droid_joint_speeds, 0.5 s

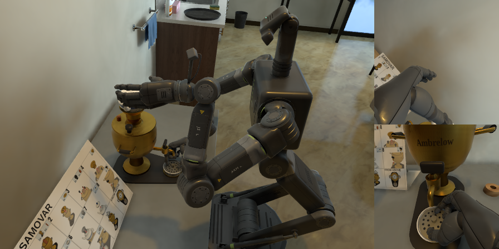R joints 53 22 -92 115 -1 -69 126, 391 92 45, 11 63 -77, 99 -17 0, 22, tips 15 19 124, 15 69 125, 7 43 73, -10 41 62, -21 39 57. L joints 60 30 -1 133 31 -103 103, 491 244 515, 73 -64 -24, -66 -75 -1, 96, tips 15 12 123, 21 -106 124, 4 -106 125, -13 -107 122, -28 -104 102. Torso joints 247. Base. Camera 274 960 921, 6 -80 -60, -99 -12 6

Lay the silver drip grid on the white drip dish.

[0.11, 0.16, 0.03, 0.26, 0.13, -0.10, -0.02, 0.82, 0.000, 0.006, 0.002, 0.000, 0.000, 0.000, 0.000, 0.000, 0.000, 0.000, 0.000, 0.008, -0.001, -0.001, 0.002, 0.01, 0.00, 0.00, 0.00, 0.00, -0.01, 0.00, 0.00, 0.000, 0.000, 0.000, 0.000, 0.000, 0.000, 0.000, 0.000, 0.000, 0.000, 0.000, 0.000, 0.000, 0.000, 0.000, -0.002, 0.000, 0.000, 0.000]
